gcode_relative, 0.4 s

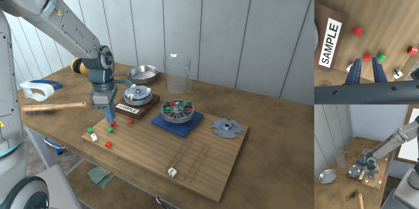R 382 244 912, 0 0 -100, -68 -73 0, 23. Camera 157 -335 1371, 49 66 -57, 78 -63 -6

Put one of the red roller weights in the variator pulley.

G91 G1 X0.3 Y-0.8 Z-14.9
